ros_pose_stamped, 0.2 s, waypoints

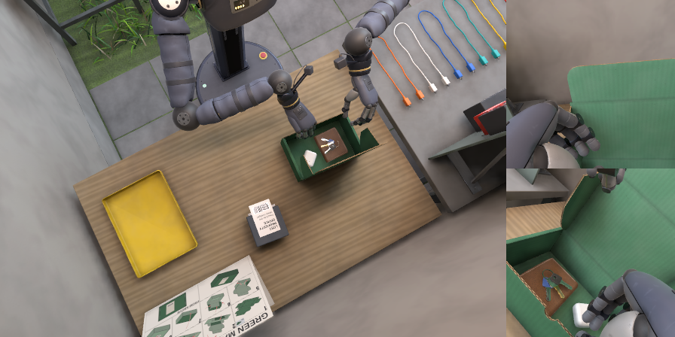R 530 4 111, 14 6 -99, 97 20 15, 10, tips 16 36 123, 18 63 126, 5 60 125, -13 57 121, -28 57 110. L 593 103 241, 29 -46 -84, -95 -27 -17, 18, tips 15 -33 123, 21 -65 124, 4 -68 124, -12 -69 122, -28 -72 109. Base. Camera 718 -302 1174, -14 7 -99, 48 88 0
right_pose: {position: {x: 0.5296, y: 0.0042, z: 0.1111}, orientation: {x: 0.630, y: 0.773, z: 0.067, w: 0.038}}
right_gripper: {position: 0.0098}
right_thumb: {thumb_x: 0.0165, thumb_y: 0.0364, thumb_z: 0.1232}
right_index: {index_x: 0.0176, index_y: 0.0627, index_z: 0.1259}
right_middle: {middle_x: 0.0046, middle_y: 0.0597, middle_z: 0.1253}
right_ring: {ring_x: -0.0130, ring_y: 0.0571, ring_z: 0.1207}
right_little: {little_x: -0.0282, little_y: 0.0571, little_z: 0.1095}
left_pose: {position: {x: 0.5934, y: 0.1034, z: 0.2406}, orientation: {x: 0.751, y: -0.597, z: 0.265, w: 0.095}}
left_gripper: {position: 0.0184}
left_thumb: {thumb_x: 0.0155, thumb_y: -0.0330, thumb_z: 0.1226}
left_index: {index_x: 0.0212, index_y: -0.0649, index_z: 0.1244}
left_middle: {middle_x: 0.0038, middle_y: -0.0678, middle_z: 0.1243}
left_ring: {ring_x: -0.0122, ring_y: -0.0690, ring_z: 0.1215}
left_little: {little_x: -0.0280, little_y: -0.0718, little_z: 0.1088}
base: {forward: 0.0000, left: 0.0000, turn_left: 0.000}

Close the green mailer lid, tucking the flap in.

right_pose: {position: {x: 0.5413, y: -0.1618, z: 0.1111}, orientation: {x: 0.533, y: 0.832, z: 0.156, w: -0.025}}
right_gripper: {position: 0.0514}
right_thumb: {thumb_x: 0.0149, thumb_y: 0.0136, thumb_z: 0.1240}
right_index: {index_x: 0.0202, index_y: 0.0802, index_z: 0.1253}
right_middle: {middle_x: 0.0041, middle_y: 0.0802, middle_z: 0.1252}
right_ring: {ring_x: -0.0130, ring_y: 0.0806, ring_z: 0.1217}
right_little: {little_x: -0.0275, little_y: 0.0820, little_z: 0.1093}
left_pose: {position: {x: 0.6141, y: 0.0579, z: 0.3006}, orientation: {x: 0.643, y: -0.736, z: 0.205, w: -0.044}}
left_gripper: {position: 0.0282}
left_thumb: {thumb_x: 0.0153, thumb_y: -0.0254, thumb_z: 0.1248}
left_index: {index_x: 0.0212, index_y: -0.0689, index_z: 0.1253}
left_middle: {middle_x: 0.0038, middle_y: -0.0681, middle_z: 0.1254}
left_ring: {ring_x: -0.0123, ring_y: -0.0690, ring_z: 0.1215}
left_little: {little_x: -0.0280, little_y: -0.0716, little_z: 0.1088}
